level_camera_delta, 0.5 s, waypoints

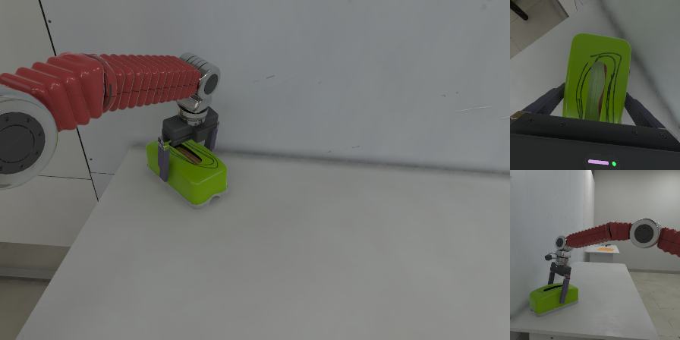R -144 534 701, -15 98 15, 70 0 71, 128. Camera 585, 5 61 79, 100 -8 0

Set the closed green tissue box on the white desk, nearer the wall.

R503479498500500500501
